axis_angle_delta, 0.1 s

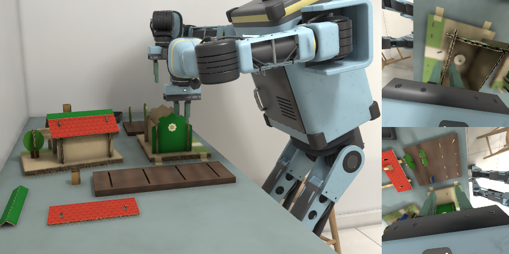R 390 -255 187, -1 -1 -100, -100 0 1, 47. L 385 -19 78, 0 0 -100, 100 0 0, 20. Base. Camera 695 1144 361, -27 -93 -24, -96 28 1

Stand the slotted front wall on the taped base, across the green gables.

right position: 0.0 0.0 0.0
left position: 0.0 0.0 0.0; rotation: -0.85 -0.06 -0.53 0.1; gripper: 2.0
base: 0.0 0.0 0.0
